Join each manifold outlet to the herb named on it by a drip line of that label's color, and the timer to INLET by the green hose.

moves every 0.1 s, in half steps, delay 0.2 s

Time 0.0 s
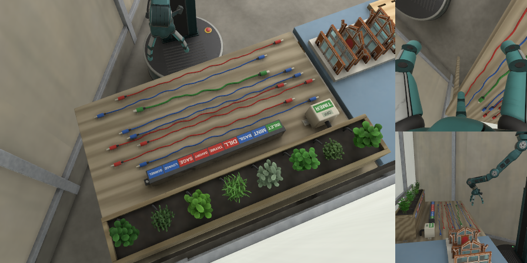C568 R460740440500600500525500403148t500416653i573542653m427542653e465658484

hold
B503500498
B512500492
B525500484
B538499476
B549499469
B558498464
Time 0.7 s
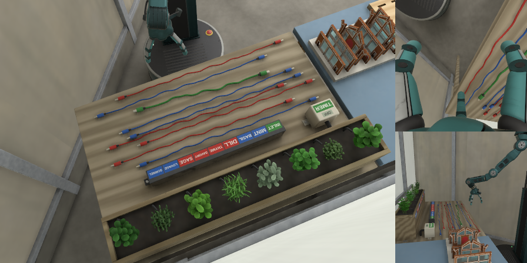C568 R459739435500600499522499402148t500416653i573542653m427542653e465658479

R498502496 B565498461
B568497458
R497500500 B569497458
B566497459
B562498464
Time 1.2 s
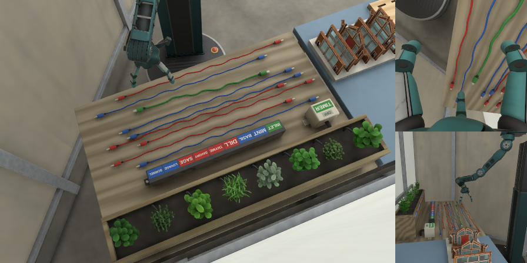C568 R447740404500600500508500400148t500416653i573542653m427542653e460658450

B555498467
B546499472
B535499478
B522499487
R502496507 B510500494
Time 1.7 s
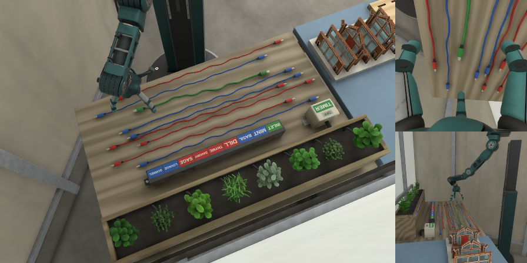C568 R433740378500600500496500400148t500416653i573542653m427542653e451658421

hold
hold
hold
hold
hold
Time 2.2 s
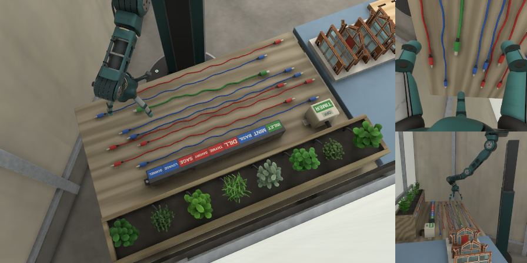C568 R432740375500600500495500400148t500416653i573542653m427542653e449658416

R503490472494474505500t500503500i498499500m502499500
R508476450488450509500t500508500i493496500m507496500
R515466438487436513500t500512500i490494500m510494500
R517464438491434516500t500510500i490495500m510494500
R520460437492432517500t500508500i491495500m509495500
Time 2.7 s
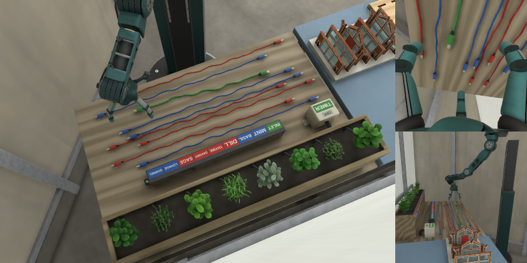C568 R432738370498600496511496401145t500419653i570540653m430540653e452658416

R522454439494434518500t500505500i491495500m509495500
R524450445497434520500t500505500i491495500m509495500
R526446449500436523500t500506500i491495500m509495500
R531440453503436525500t500507500i491495500m509495500
R531434456505438529500t500508500i490494500m510494500
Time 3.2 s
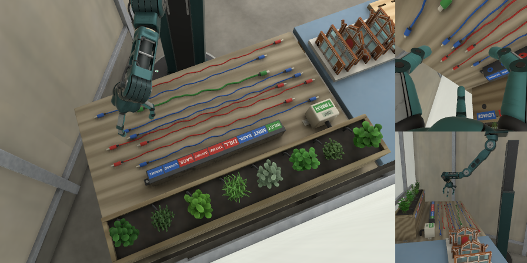C568 R438725353487598485570498429110t500433653i554531653m446531653e461658415

R535430461509440532500t500508500i490494500m510494500
R535426464510442536500t500508500i490494500m510494500
R536416470514444538500t500508500i490494500m510494500
R538408476514446541500t500508500i489494500m511494500
R541400483516452545500t500510500i489494500m511494500
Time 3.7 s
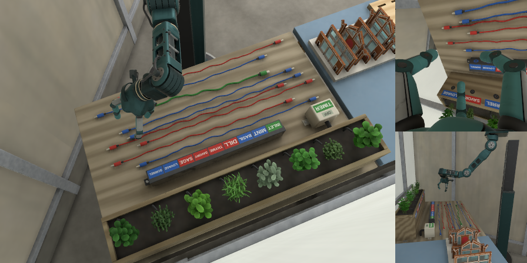C568 R445707343470593481594525475081t500445653i540523653m460523653e471659415

R541396489515456549500t500512500i489494500m511494500
R539398495515464547500t500512500i489493500m511493500
R535408504513472543500t500513500i489493500m511493500
R528420506510478536500t500513499i489494499m511494499
R521436509508484529500t500513499i494497499m506497499
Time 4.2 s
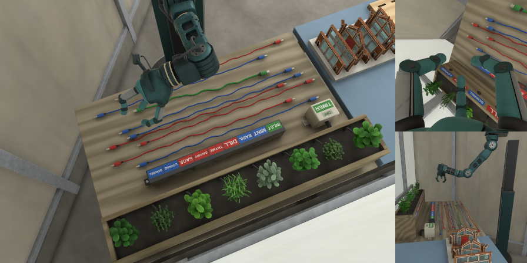C568 R455681339444579476578560515046t500462653i524514653m476514653e481659417

R511462506505492516500t500513500i496498500m504498500
Rt500506500i499499500m501499500
Rt500510495i483490491m517490491
Rt500502500i499499500m501499500
R500502500t500506498i494496497m506496497
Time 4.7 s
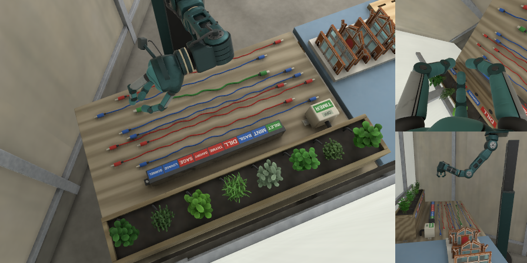C568 R458670341433570474565572525021t500479652i516509653m485509653e485660420

Rt500515493i485491489m515491489
R502500501t500499501i505503502m495503502
Rt500495503
Rt500493505
R500502500
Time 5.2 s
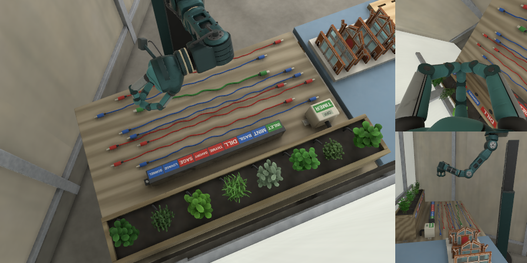C568 R458670341433570474565572525004t500488649i508505649m492505649e485660420

hold
hold
R500502500
R500508500e501508498
R500518500e501518498
R500528500e501530498
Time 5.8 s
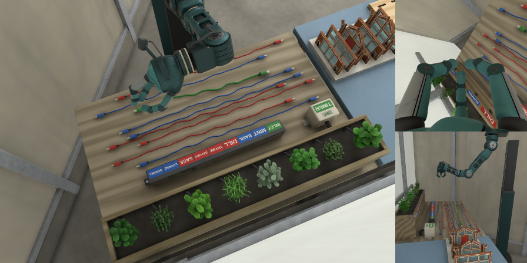C568 R458670341433570474565572525017t500483653i515508652m485508652e485660420

R500536500e501538498
R500546500e500544500
R500554500e499546502
R500552500e500544500
R500546500e500544500
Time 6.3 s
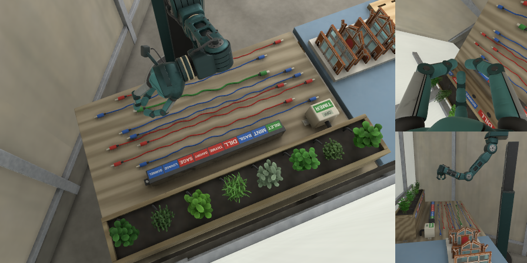C568 R459678341433570474565572525017t500483653i515508652m485508652e485668420

R500542500e501544498
R500546500e500544500
R500544500e500542500
R500542500e500542500
R500542500e500542500
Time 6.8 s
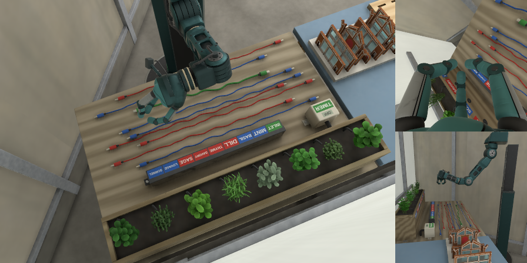C568 R459691341433570474565572525017t500483653i515508652m485508652e485679420

R500542500e500542500
R500540500e500542500
R500542500e500544500
R500542500e501544498
R500544500e500544500
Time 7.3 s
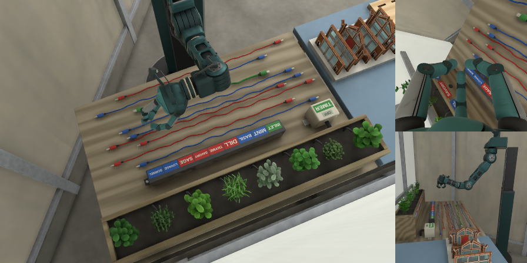C568 R459702341433570474565572525017t500483653i515508652m485508652e485690420

R500544500e500544500
R500544500e500544500
R500544500e500544500
R500542500e500544500
R500544500e500544500
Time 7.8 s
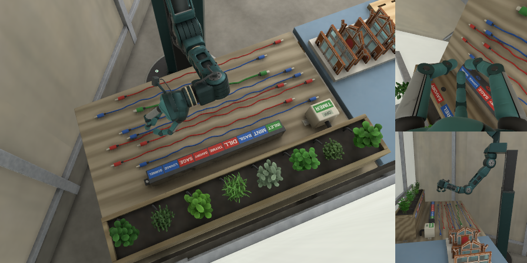C568 R459713341433570474565572525017t500483653i515508652m485508652e485701420

R500544500e500544500
R500542500e500544500
R500542500e500544500
R500540500e500544500
R500534500e501542498
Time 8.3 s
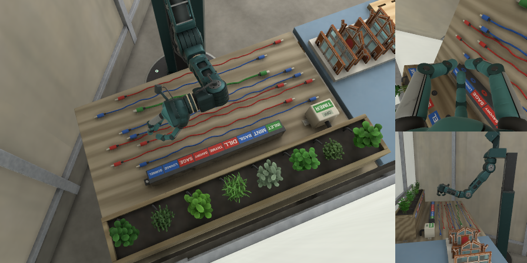C568 R459724341433570474565572525017t500483653i515508652m485508652e485713420

R500524500e501532498
R500512500e501518498
hold
hold
hold
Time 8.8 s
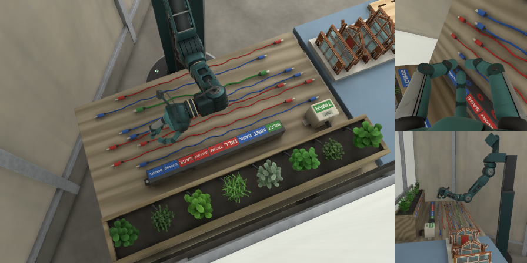C568 R459732341433570474565572525017t500483653i515508652m485508652e485721420

R497532508
R495562516
R492578527500498500500
R490572533499496502500
R487556540
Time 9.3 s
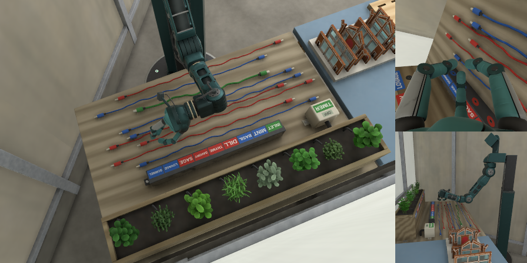C568 R458739343433570474565572525017t500483653i515508652m485508652e484723422

R487534540
R492514527
hold
hold
hold
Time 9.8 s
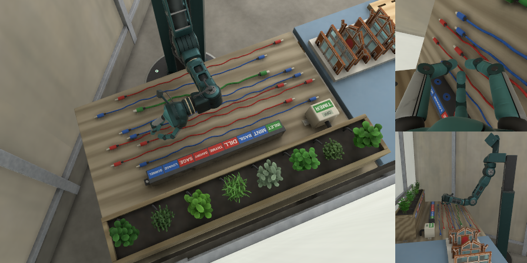C568 R455749351433569472564572526017t500483653i515508652m485508652e481730432

hold
R483514492
R464526485
R452532481501498498500
R456530482
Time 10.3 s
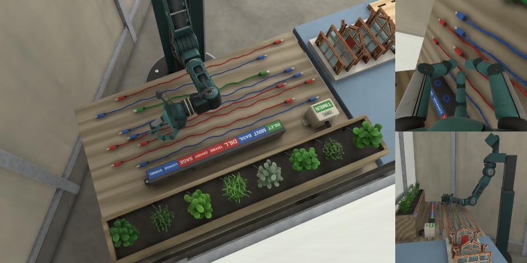C568 R453751350433569473564572526017t500483653i515508652m485508652e480730432

R467532487
R479532491
R489528494
R494520498
hold
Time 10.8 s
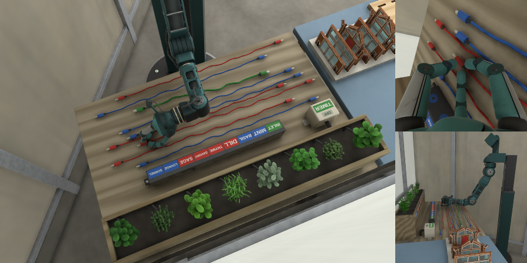C568 R445759346434570472564572527017t500483653i515508652m485508652e477730431

hold
hold
R500508500i482490493m518490493
Ri481489493m519489493
Rm516491493
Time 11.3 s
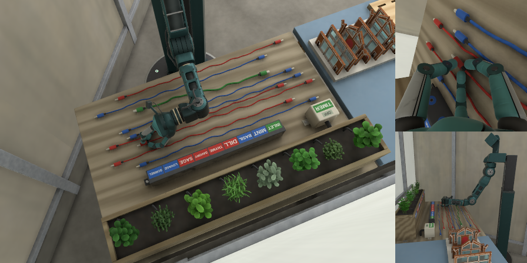C568 R444760346434570472564572527016t500483653i514508652m486508652e476730430

Ri487493493m513493493
hold
Rm513493492
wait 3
R500488500
R503470500
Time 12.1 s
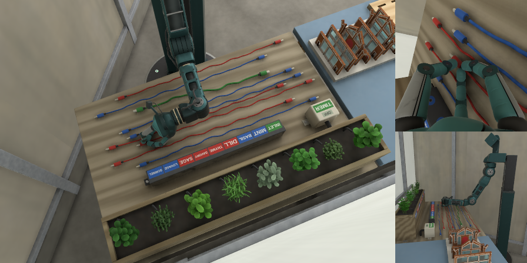C568 R445761346434570472564572527008t500483653i508505652m492505652e476730431

R509448502
R514438505
R511454506
hold
hold
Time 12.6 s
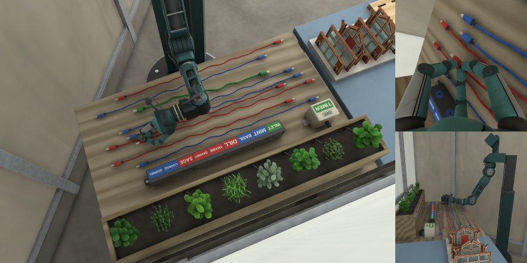C568 R446752347434570472564572527008t500483653i508505652m492505652e477730431

R500502500
R502498501497498500500
R509484502484490505500
R517470501468480509500
R522464501462472511500
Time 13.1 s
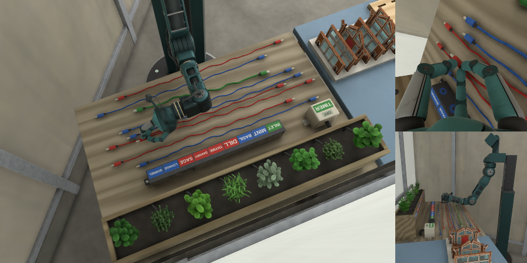C568 R447750347434570472564572527008t500483653i508505652m492505652e477730431

R523464503460468512500
R523466500462466514500
R525470497465464516500
R529474495471462515500
R532478494473460515500
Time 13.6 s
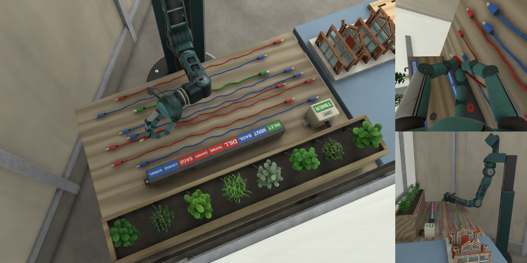C568 R451742346438552441553583518008t500483653i508505652m492505652e474737446

R534480491476456515500
R537486491480454513500
R540490488486452512500
R544492486490450510500
R545492484496450505500
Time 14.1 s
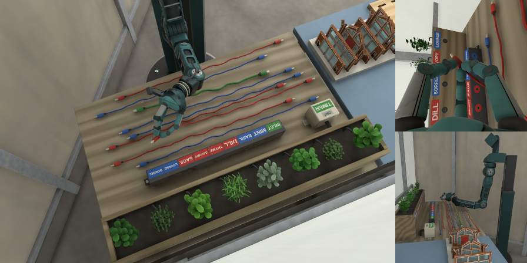C568 R461734343463526411536593513008t500483653i508505652m492505652e469740460

R549494482503450502500
R551494479510450500500
R554492478517452498500
R550490480520458497500
R547492481520464497500
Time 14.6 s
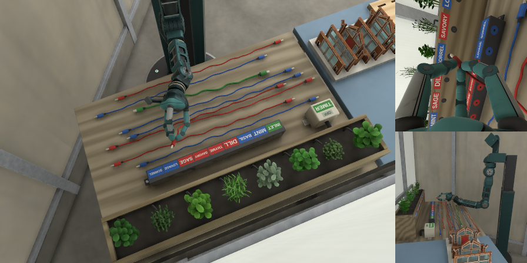C568 R474732339503524403523594524007t500483653i508505652m492505652e467740464

R546490480520466497500
R549492479521466499500
R555492474527466501500
R561496466533466500500
R562500459538472499500
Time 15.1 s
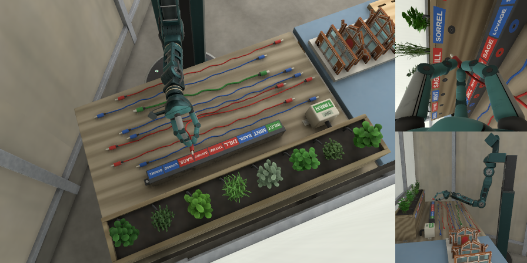C568 R487731334534540415513587547007t500483653i508505652m492505652e466739455

R558506456541480499500
R549508459533488500500
R537508468521494499500
R521506483510496500500
hold
